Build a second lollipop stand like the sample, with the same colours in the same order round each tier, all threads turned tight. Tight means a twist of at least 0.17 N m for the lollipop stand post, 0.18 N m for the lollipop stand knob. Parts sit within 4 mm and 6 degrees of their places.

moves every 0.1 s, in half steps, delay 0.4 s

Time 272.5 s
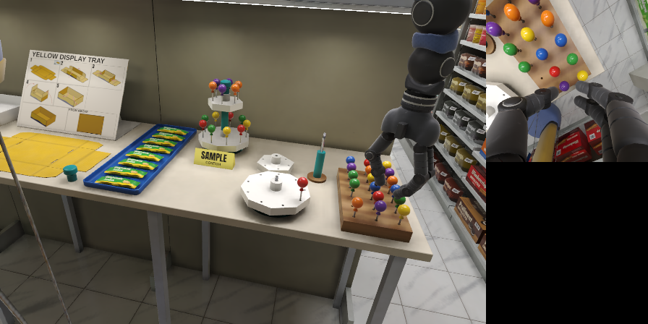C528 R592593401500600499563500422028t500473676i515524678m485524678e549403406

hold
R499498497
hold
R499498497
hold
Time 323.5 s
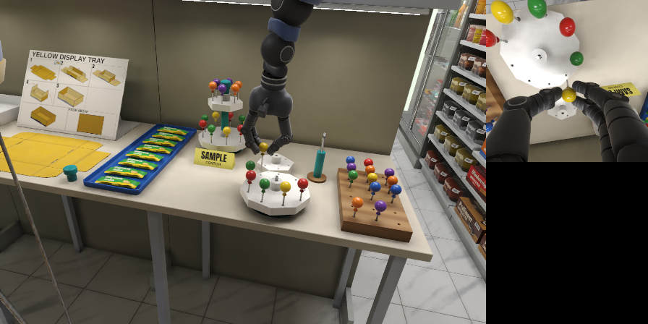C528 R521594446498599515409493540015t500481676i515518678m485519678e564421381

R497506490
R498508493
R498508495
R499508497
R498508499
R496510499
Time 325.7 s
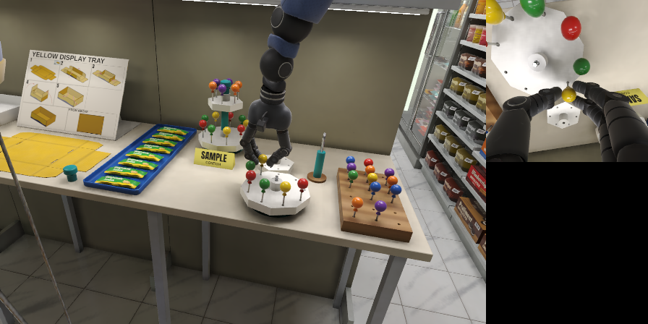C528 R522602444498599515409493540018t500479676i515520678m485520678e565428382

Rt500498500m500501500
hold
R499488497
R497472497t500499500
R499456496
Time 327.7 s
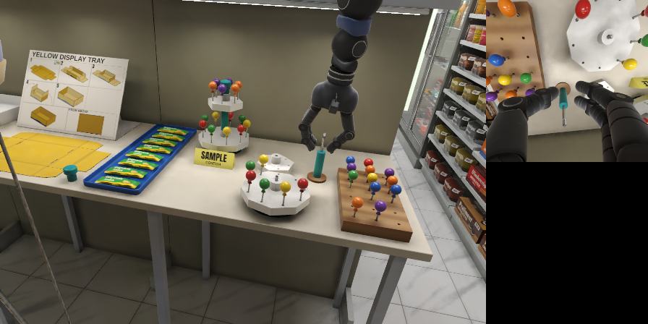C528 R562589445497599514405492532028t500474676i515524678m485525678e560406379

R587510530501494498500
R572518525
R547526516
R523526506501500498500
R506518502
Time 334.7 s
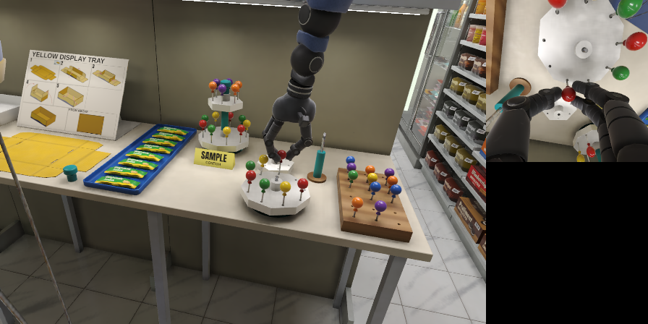C528 R535599447491599512401493489015t500480676i515518677m485518678e562419385

hold
hold
hold
hold
R501498498t500506498i500495499m500494498
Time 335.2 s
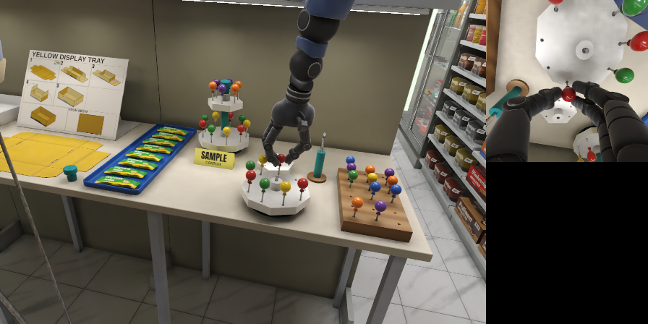C528 R534602447491599512401493489015t500480676i515518677m485518678e563422385

Rt500501500i500499500m500499500
Rt500499500i500501500m500501500
Rt500498500i500503500m500503500
Rt500497500i500504500m500504500
Rt500497500
Rm500504500
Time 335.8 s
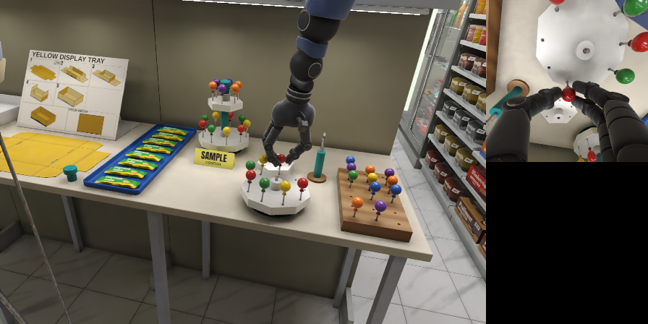C528 R535602447491599512401493489016t500480676i515519678m485518678e563422385

Rt500498500i500502500
hold
hold
R499488497
R499472496t500499500
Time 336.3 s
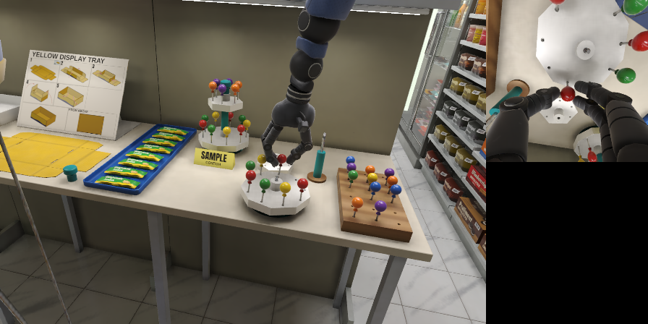C528 R535602447491599512401493489024t500476676i515523678m485523678e563422385

R499456496
R502446494
R515446493
R534462488498496499500
R555482487497490497500
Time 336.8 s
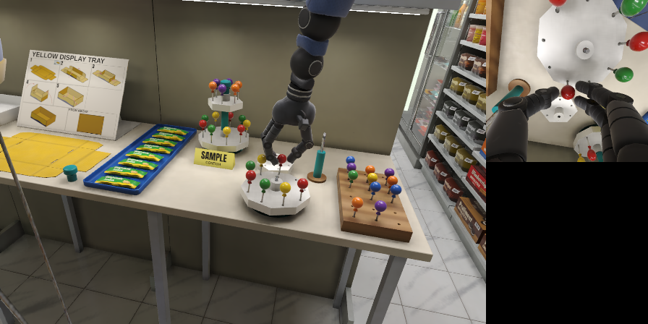C528 R535600447492599512401493489028t500474676i515524678m485525678e562419385

R581498486496482494500e494492513
R599508483494478492500
R606510480492474491500
R606508480492472491500
R605506479492474491500
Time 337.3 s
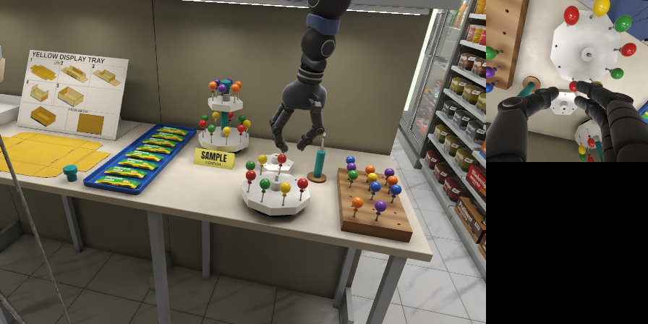C528 R542590445492599511401494486028t500474676i515524678m485525678e559407384

R596506480492478491500
R579510485496484494500
R557516488498492495500
R530522491
R512520496
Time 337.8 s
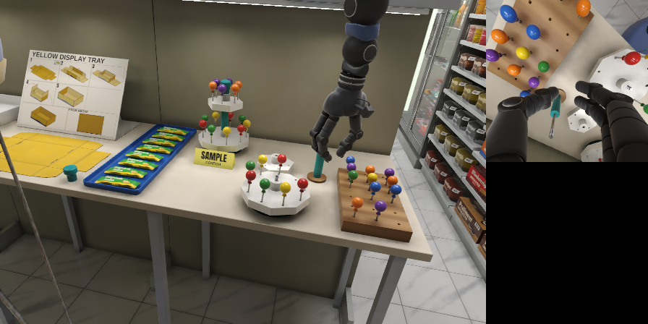C528 R570593440497600503407498463028t500474676i515524678m485525678e558407388

R501514498
hold
R499500497
hold
hold
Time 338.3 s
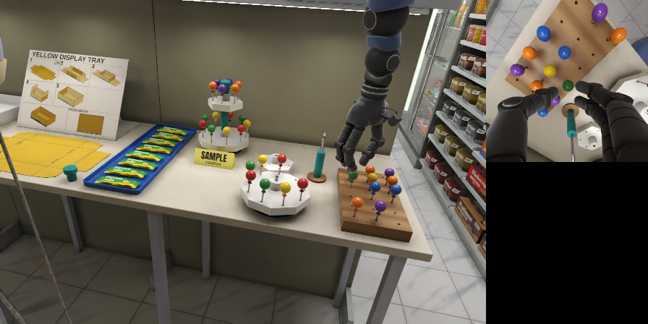C528 R584598438500600500410500456028t500474676i515524678m485525678e559413390

hold
R499506496500498500500
R499514496
R499520496
R499522497
R497522497
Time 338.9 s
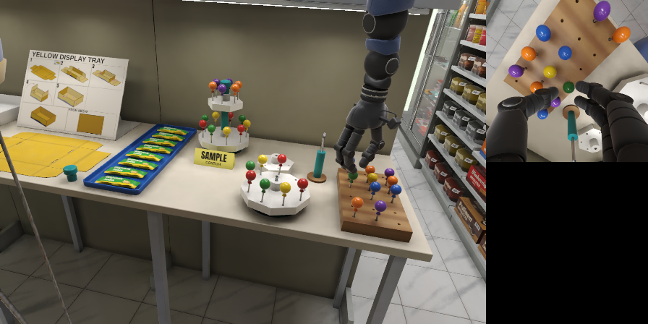C528 R584599438500600500410500456028t500474676i515524678m485525678e560414390

R497516497t500503500i500496500m500496500
R498508499t500504500m500495500e505524504
R498502499t500504500i500496500m500495500e502518505
Rt500504500i500496500m500495500
Rt500504500i500496500m500496500
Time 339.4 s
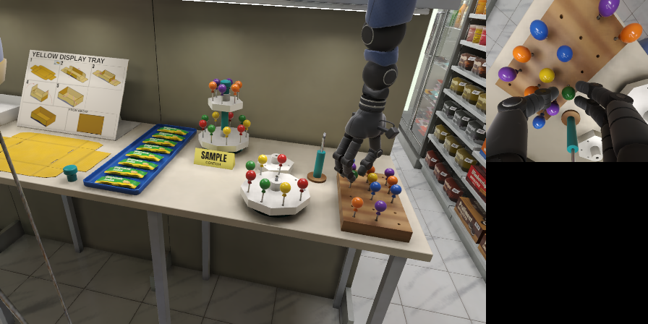C528 R584606437500600500410500456028t500474676i515524678m485525678e561420389

Rt500501500i500499500m500498500
Rt500506498i500496499m500495498
R499494497t500510496i500493497m500491496
R499480497t500512495i500492496m500491496
R499464497t500512496i500491497m500490497
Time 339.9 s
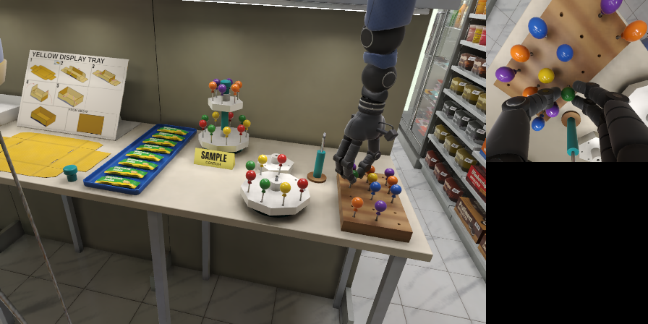C528 R584607438500600500410500456018t500478677i515519678m485519679e561421390

R496448499t500512496m500490497
R494440498
R485444499
R468456500499496502500
R446474503499490502500
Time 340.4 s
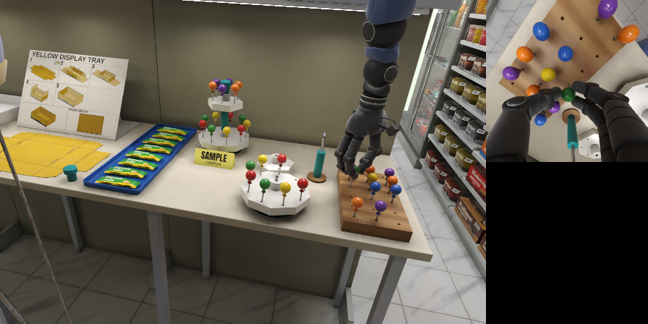C528 R584602437500600500410500456015t500480676i515518677m485518678e561418390

R424488506500486500500
R406492508500480500500
R396488507500476500500e492494518
R396484508500476500500
R404486507499480502500
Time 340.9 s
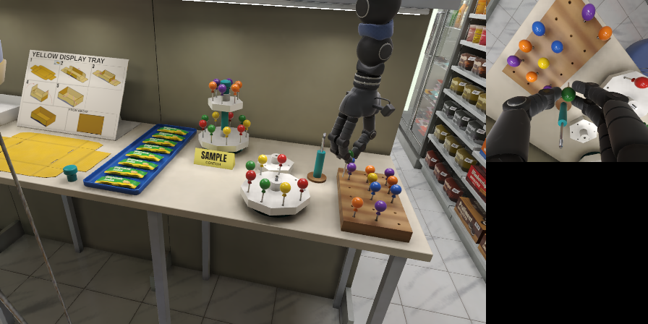C528 R576592438500600500413500452015t500480676i515518678m485518678e557406390

R426494506499488502500
R446504503499494502500
R471514498
R485518499
R492514497
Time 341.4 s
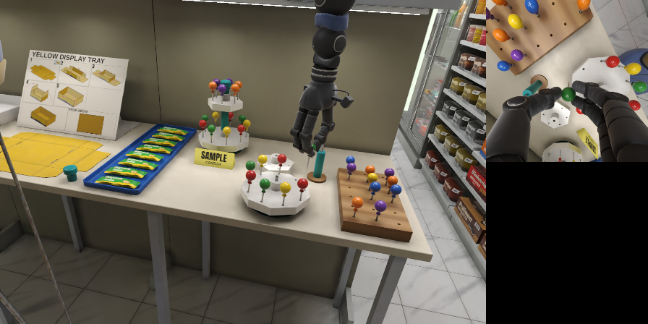C528 R550590441500600500423500436015t500480676i515518678m485518678e554403394

R496506499
R498500499
hold
R499498497
R499498497
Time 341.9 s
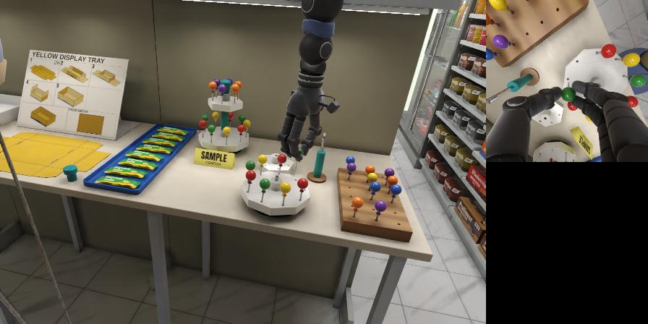C528 R545594441499600499424499435015t500480676i515518678m485518678e556408395

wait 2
R499500497
R502502494
R504504493
R504504493
R504506493
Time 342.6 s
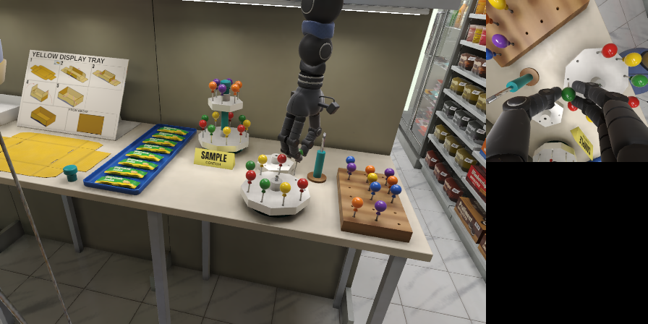C528 R545594441500600500424499435015t500480676i515518678m485518678e556408395

R502506494
R499508497
R497508497
R497508497
R499508497
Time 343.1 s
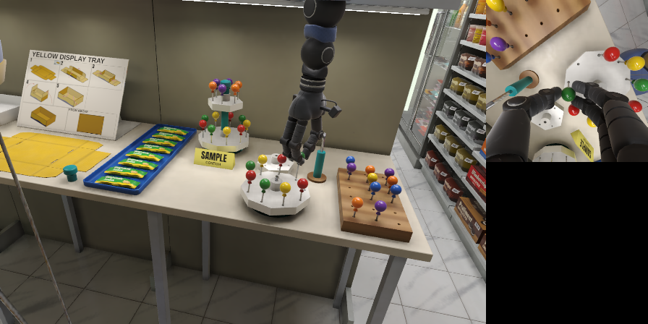C528 R546596440500600500424499435015t500480676i515518678m485518678e557410394

R499508497
R497508497
R494506498
R496508499
R497506497
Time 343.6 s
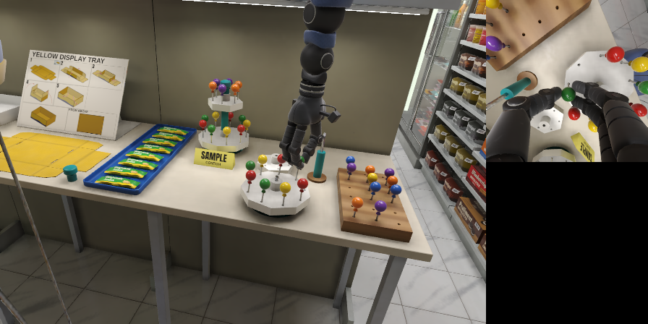C528 R546599440500600500424499435015t500480676i515518678m485518678e558413394

hold
hold
hold
hold
hold
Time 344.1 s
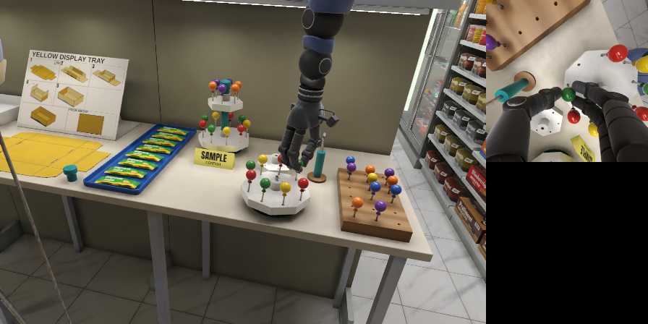C528 R545602440500600500424499435015t500480676i515518678m485518678e559416394

Rt500507497i500494498m500493497
Rt500502500i500499500m500498500
Rt500499500i500501500m500501500
R499496497t500498500i500503500m500503500
Rt500497500i500504500m500504500
Rt500497500i500504500m500504500
Ri500503500m500504500
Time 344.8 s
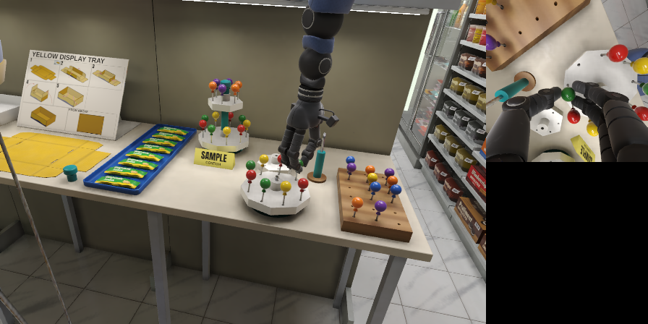C528 R545602440500600500424499435017t500479676i515518678m485519678e559416394

Rt500498500i500502500
Rm500501500
Ri500501500
R499492497
R499476497
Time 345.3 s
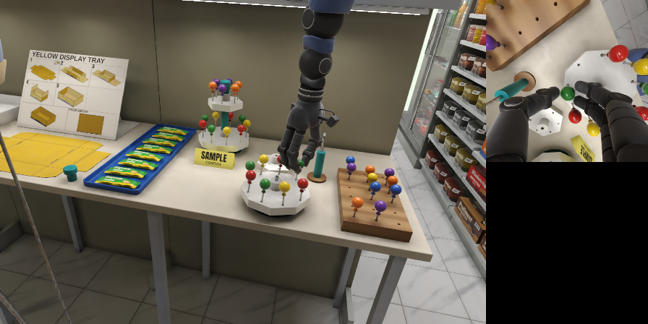C528 R545602440500600500424499435026t500475676i515523678m485524678e559416394

R499458497e487464506
R501444498
R505444498500496500500
R516462495500488500500
R527480495500478500500
R538494494500464500500
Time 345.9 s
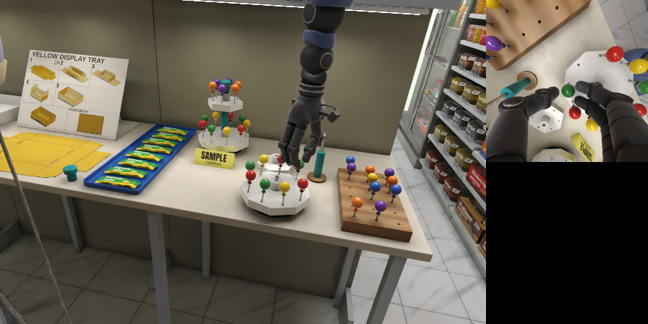C528 R546598440500600500424500435028t500474676i515524678m485525678e557411395

R544502494502450501500
R545506492503442499500
R543504492501438498500e491504526
R541500491501436498500
R540498495501436498500
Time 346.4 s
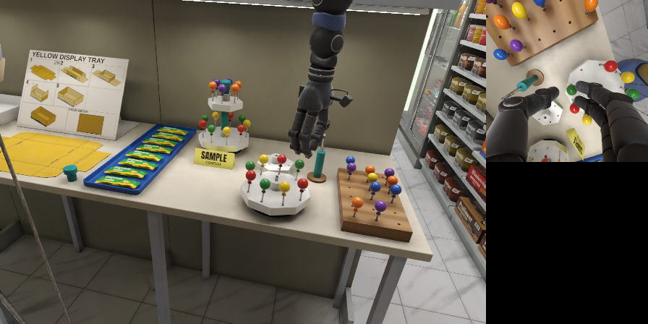C528 R551590440500600500436500423028t500474676i515524678m485525678e553402395

R538498494500436500500
R536498493500436500500
R537498492503438499500
R538500494503438499500
R539502492501436498500e493516532
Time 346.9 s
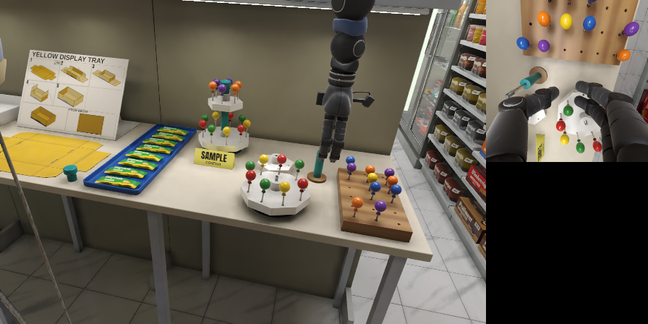C528 R563591438500600500488500401028t500474676i515524678m485525678e550400401

R536502493500436500500e493518533
R538502494501436498500e494520530
R539504492501436498500e498524525
R543500492503436499500e498526525
R545498492502438501500
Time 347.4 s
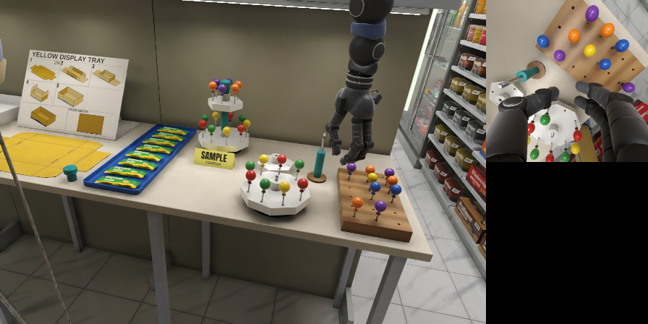C528 R574592437500600500545500411028t500474676i515524678m485525678e547400408

R545498492500444500500
R543498492501452498500
R534504493501466498500
R527512495501482498500
R516522495
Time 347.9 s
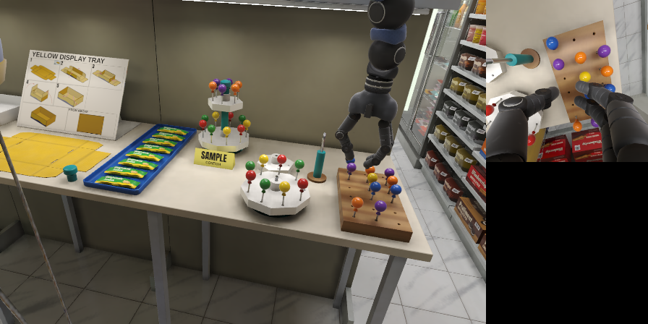C528 R585593436500600500587500451028t500474676i515524678m485525678e545403415

R510524497500498500500
R503516497
R501504498
R497498497
hold
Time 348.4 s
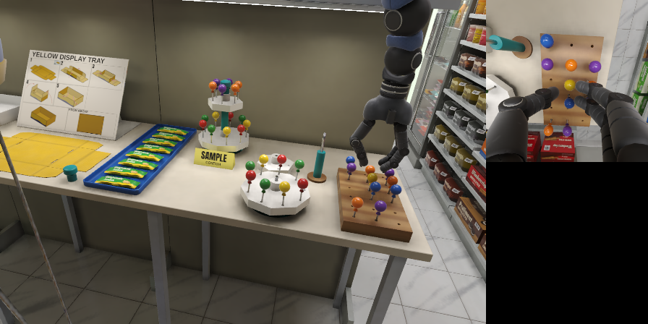C528 R594596435500600500597500476028t500474676i515524678m485525678e546409418

hold
hold
R499508497
R497516497
R498522495
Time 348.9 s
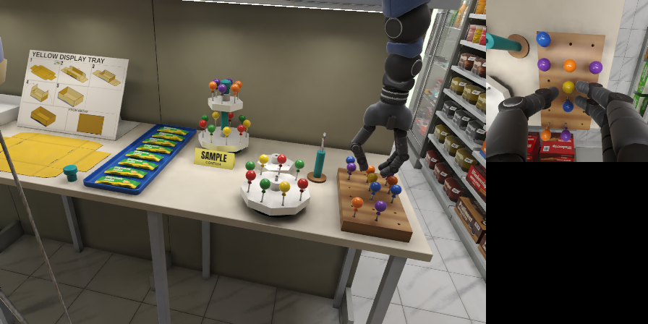C528 R595599435500600500597500476028t500474676i515524678m485525678e547411418

R497522497
R496520499
R498516499t500504500i500496500m500495500
R499508497i500495500
R499502497t500505500i500495500m500494500
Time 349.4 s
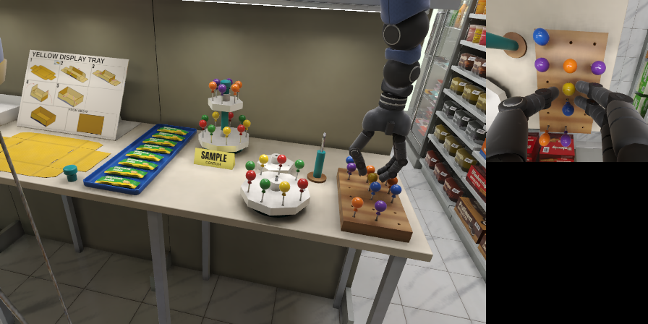C528 R595603434500600500597500476028t500474676i515524678m485525678e548414417

Rt500505500i500495500m500495500
Rt500502499i500499499m500498499
Rt500505498i500496498m500496498
Rt500509496i500493497m500493497
R498494499t500510496i500492497m500493497
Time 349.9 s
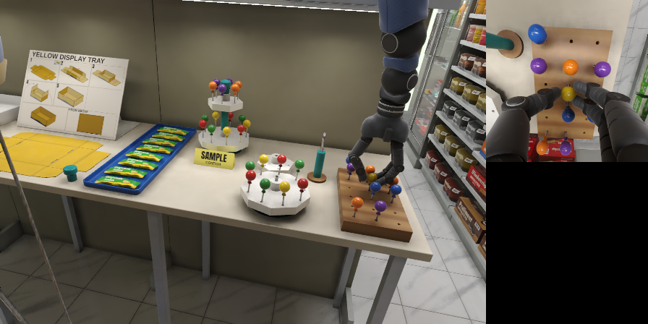C528 R595607434500600500597500476018t500479677i515520678m485519679e550418416

R499478497t500510496i500491497m500492497
R497458497
R494442498t500510497
R492438497
R478448497t500511496m500492497
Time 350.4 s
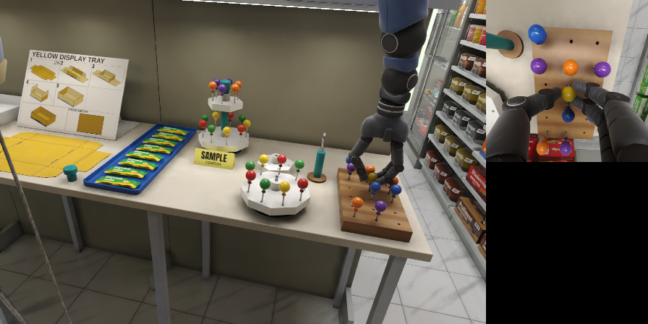C528 R595607435500600500597500476016t500480676i515519677m485518677e550418416

R458462494
R430478489e483478513
R406488485e482480515
R393492478e483482513
R388490474e483482511
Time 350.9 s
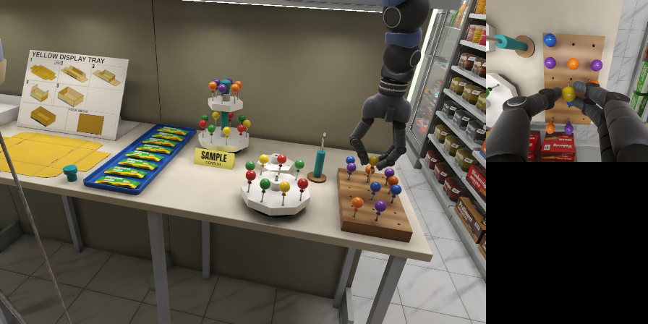C528 R591593434500600500597500476015t500480676i515519677m485518677e545406418

R389486472e484482509
R395488474e487486508
R412494478e494498506
R436502484e500508506
R461512491e509522503
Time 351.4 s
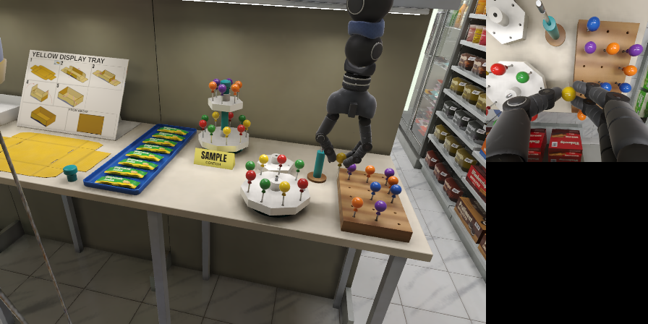C528 R563590429501600500597499476015t500480676i515519677m485518677e537395422

R481520493e515530501
R493516496e515526501
R497508497e511518499
R496500499502500501500e509512499
hold
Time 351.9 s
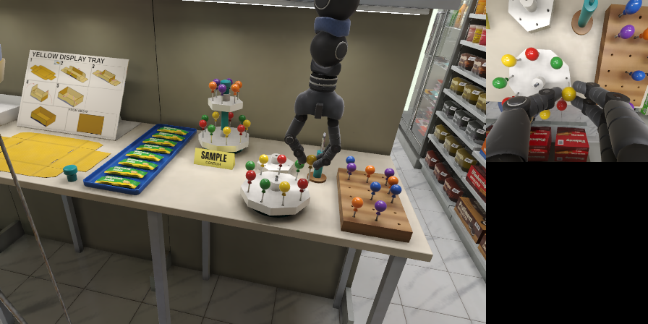C528 R548592426501600500597499476015t500480676i515519677m485518677e535395423

R499498497
hold
hold
R499496497
hold
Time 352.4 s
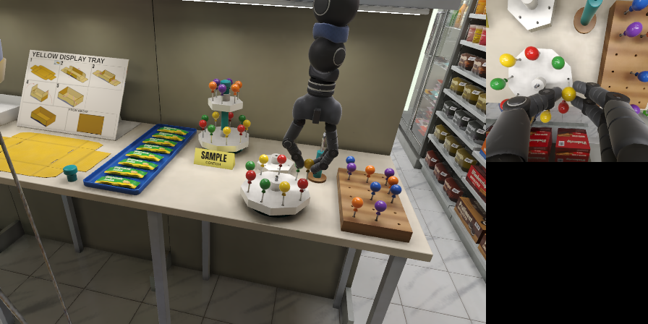C528 R548594426500600500597500476015t500480676i515519677m485518677e537397423

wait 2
R498500499
R499504504
R499506504
R499508504
R497508501
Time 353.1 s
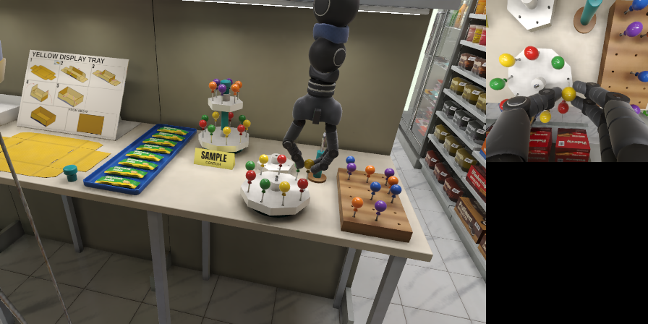C528 R548594426500600500597500476015t500481676i515519677m485518677e537397423

R498506499
R499506497
R497506497
R497508497
R498508499
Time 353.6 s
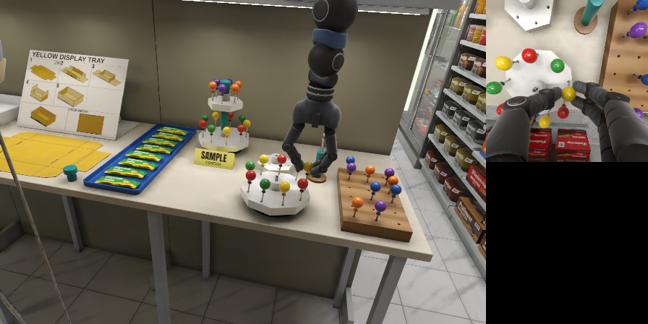C528 R548597427500600500597500476015t500480676i515519677m485518677e538400424

R500508500
R501508498
R499508497
R499506497
hold
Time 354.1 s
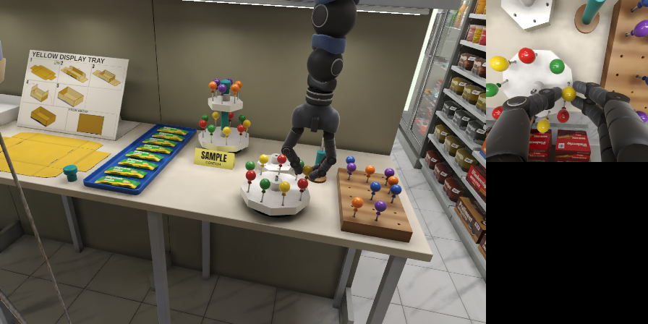C528 R548600427500600500597500476015t500481676i515519677m485518677e540403423

R499498497
hold
hold
Rt500505498i500495499m500496499
Rt500499500i500499500m500499500
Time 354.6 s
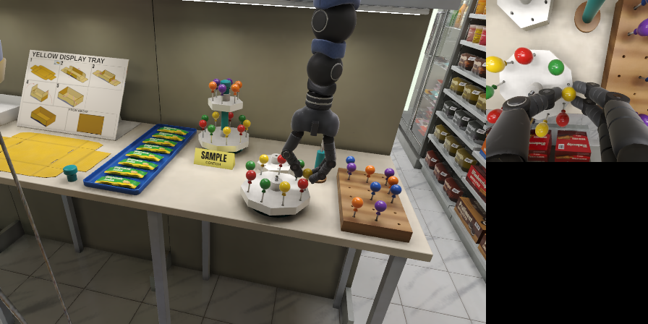C528 R548602427500600500597500476015t500481676i515519677m485518677e541405423

Rt500499500i500501500m500502500
Rt500498500i500503500m500503500
Rt500497500i500504500m500504500
hold
Rm500503500
Rt500498500i500501500
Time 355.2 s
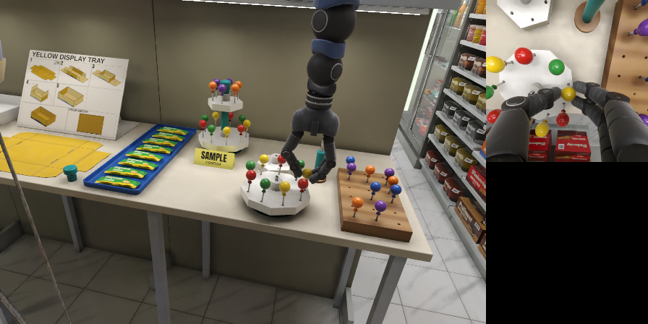C528 R548602427500600500597500476018t500479676i515520678m485519678e541405423

Ri500501500m500502500
hold
R499486497
R499472497
R498456499t500496500i500504500m500504500e481470506
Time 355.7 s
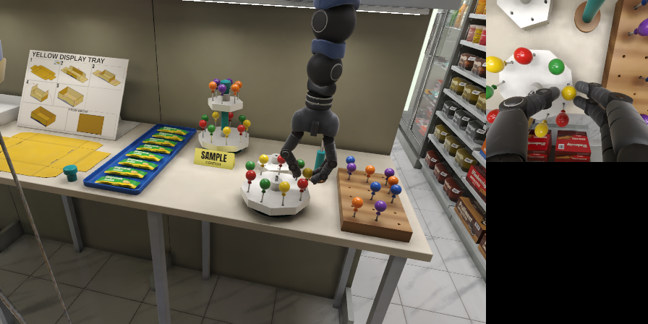C528 R548602427500600500597500476025t500475676i515523678m485523678e541405423

R498446499
R499446502500504500500
R502458505500508500500
R509472511499518502500
R512480519499532502500
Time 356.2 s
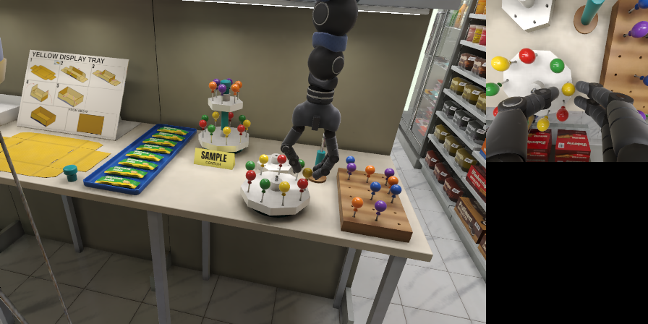C528 R548597427500600501597500476029t500473676i515525678m485525678e538400423

R514484526501544503500
R516484529501552503500e516502478
R514484528501558503500e516504478
R514484528501560503500e517504474
R512482525501560503500e521506469
